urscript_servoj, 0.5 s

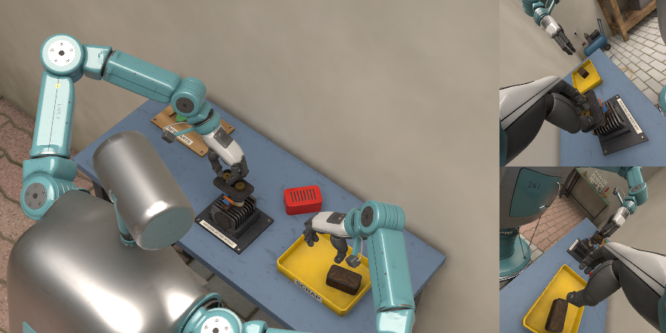R joints 117 66 -90 110 127 -74 -47, 438 -227 182, 0 1 -100, -1 100 1, 53, tips 15 13 125, 21 81 125, 4 80 126. L joints 139 38 -120 114 128 -40 -23, 453 71 167, 0 1 -100, -18 98 1, 12, tips 15 -32 124, 22 -58 125, 4 -59 125. Torso joints 208. Base. Camera -411 -739 1680, 47 41 -78, 66 -75 1
servoj([2.0391, 1.1579, -1.5675, 1.9242, 2.2132, -1.2930, -0.8174]) # right
rq_move(114) # right
set_thumb([0.015, 0.013, 0.125]) # right
set_index([0.021, 0.081, 0.125]) # right
set_middle([0.004, 0.080, 0.126]) # right
servoj([2.4336, 0.6708, -2.0996, 1.9859, 2.2352, -0.6970, -0.3983]) # left
rq_move(223) # left
set_thumb([0.015, -0.032, 0.124]) # left
set_index([0.022, -0.058, 0.125]) # left
set_middle([0.004, -0.059, 0.125]) # left
set_torso([0.208])
set_base([0.000, 0.000, 0.0000])

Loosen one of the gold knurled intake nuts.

servoj([2.0377, 1.1561, -1.5687, 1.9248, 2.2109, -1.2909, -0.8165]) # right
set_thumb([0.015, 0.012, 0.125]) # right
set_middle([0.004, 0.081, 0.126]) # right
servoj([2.9082, 0.3101, -2.5687, 2.2128, 1.7529, -0.2385, 0.8747]) # left
rq_move(253) # left
set_thumb([0.017, -0.050, 0.118]) # left
set_index([0.020, -0.046, 0.120]) # left
set_middle([0.005, -0.052, 0.122]) # left
set_torso([0.209])
set_base([0.000, 0.000, 0.0001])
